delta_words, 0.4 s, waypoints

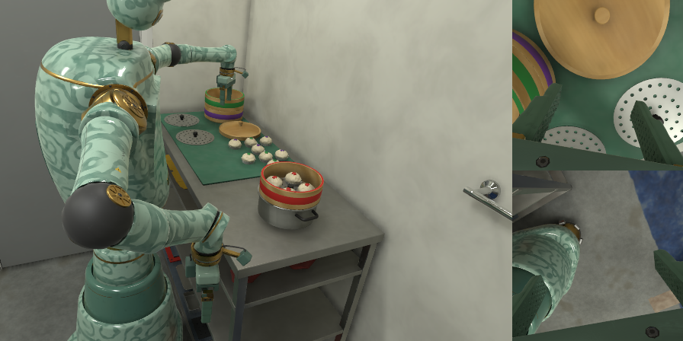R -52 686 630, -1 100 -1, 19 0 -98, 110. L -87 555 1704, 1 100 1, -31 1 -95, 72. Base. Camera 1579, 5 47 88, 99 -10 0

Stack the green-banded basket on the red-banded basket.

L right 0 B492532500
